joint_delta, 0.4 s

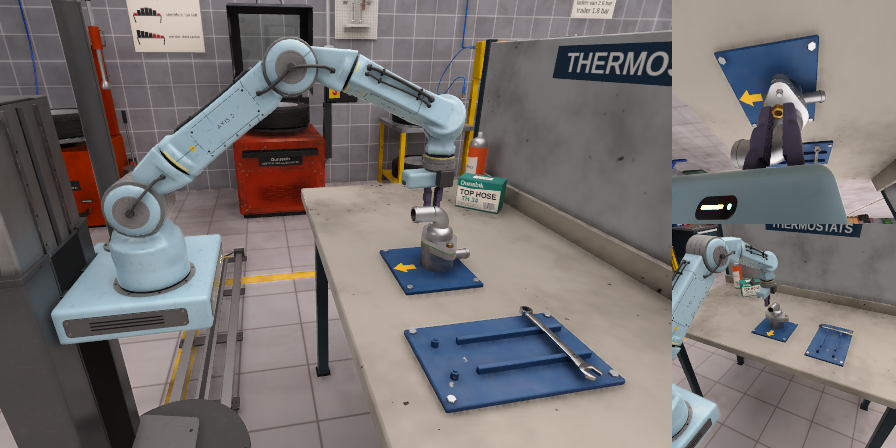R joints 3 46 -1 69 -20 77 60, 686 -39 130, 0 1 -100, 100 7 0, 12. Torso joints 496. Base. Camera 312 -816 440, 17 90 -39, 98 -19 0

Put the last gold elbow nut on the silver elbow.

R500507500511508477507488
